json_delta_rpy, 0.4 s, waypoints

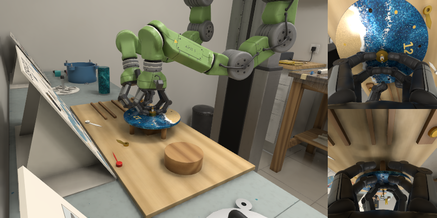R 484 -15 56, 1 43 -91, -100 2 0, 23, tips 18 -20 131, 18 19 130, -18 20 130, -18 -20 130. L 481 64 62, 0 0 -100, 96 -29 0, 20, tips 18 17 130, 18 -19 130, -18 -5 129, -18 5 129. Base. Camera 851 661 340, -54 -76 -35, -83 56 6

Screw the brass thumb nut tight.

{"right": {"position": {"x": -0.5, "y": -0.4, "z": -2.6}, "rotation": {"roll": -0.2, "pitch": 0.1, "yaw": 0.0}, "thumb": {"thumb_x": 0.0, "thumb_y": -0.1, "thumb_z": 0.0}, "index": {"index_x": 0.0, "index_y": 0.4, "index_z": 0.1}, "middle": {"middle_x": 0.0, "middle_y": 1.5, "middle_z": 1.2}, "ring": {"ring_x": 0.0, "ring_y": -2.5, "ring_z": 2.0}}, "left": {"position": {"x": -0.2, "y": -0.2, "z": 0.2}, "rotation": {"roll": 0.0, "pitch": 0.0, "yaw": -0.4}, "thumb": {"thumb_x": 0.0, "thumb_y": 1.0, "thumb_z": 0.0}, "index": {"index_x": 0.0, "index_y": -1.0, "index_z": 0.1}, "middle": {"middle_x": 0.0, "middle_y": -1.0, "middle_z": 0.1}, "ring": {"ring_x": 0.0, "ring_y": 1.0, "ring_z": 0.1}}, "base": {"forward": -0.1, "left": 0.0, "turn_left": 0.0}}
